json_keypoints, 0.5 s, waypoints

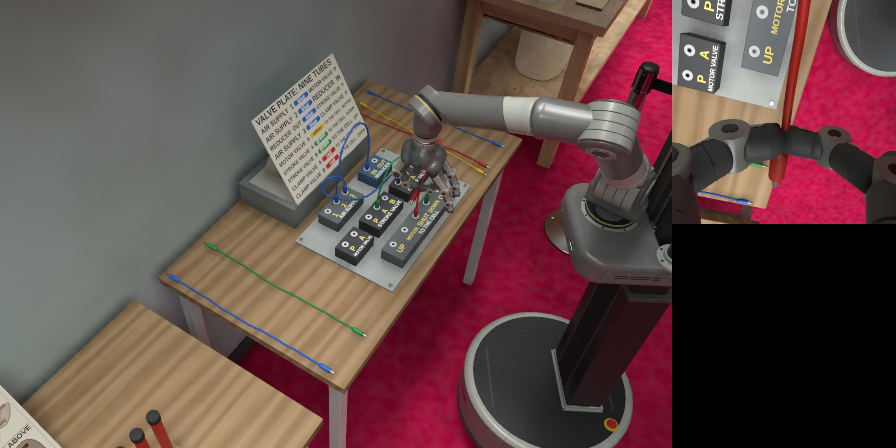R 557 -30 1163, -1 -5 -100, -95 31 0, 0, tips 0 -12 158, 30 94 176, 0 7 160, -30 94 177. Base. Camera 711 1179 2344, 4 -67 -74, -100 -6 0
{"arm": {"points": [558.0, -24.3, 1282.9, 566.1, -33.4, 1163.1, 547.1, -27.2, 1163.0], "thumb": [0.0, -11.5, 157.9], "index": [30.3, 94.5, 176.4], "middle": [0.0, 7.0, 160.1], "ring": [-30.3, 93.6, 176.7]}, "base": [0.0, 0.0, 0.000]}

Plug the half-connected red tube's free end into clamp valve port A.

{"arm": {"points": [560.2, -25.1, 1281.8, 567.9, -33.9, 1162.0, 548.9, -27.7, 1161.9], "thumb": [0.0, -2.7, 152.5], "index": [30.3, 93.9, 176.2], "middle": [0.0, -6.3, 151.7], "ring": [-30.3, 92.6, 176.9]}, "base": [-33.9, 0.0, 0.000]}
